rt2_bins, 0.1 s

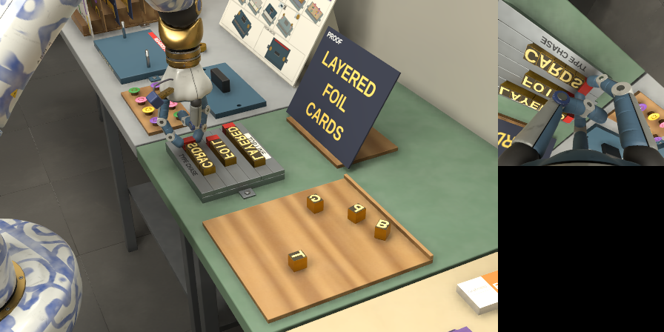R 560 88 36, -5 -3 -100, 33 94 -4, 28, tips 0 28 103, 17 10 148, -16 7 147. Base. Camera -186 -734 689, 62 56 -54, 65 -76 -4

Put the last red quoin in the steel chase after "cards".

0 127 128 127 128 128 128 233 128 128 128 128 128 128 128 128 128 128 128 128
